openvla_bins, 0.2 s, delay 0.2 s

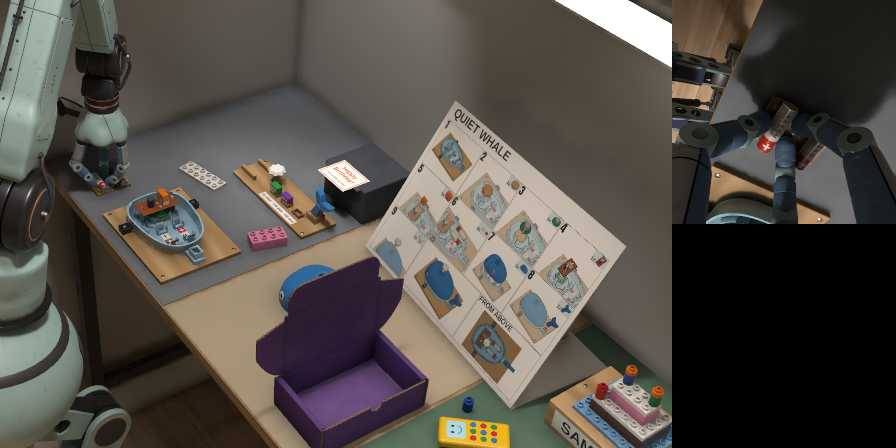R -425 -86 1974, -12 80 59, 80 -27 54, 17, tips 0 -21 147, 13 8 148, -11 8 147. Base. Camera 1204, 6 -78 -62

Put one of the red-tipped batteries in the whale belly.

128 128 128 128 128 128 1 128 128 128 128 127 128 130 127 129 128 128 128
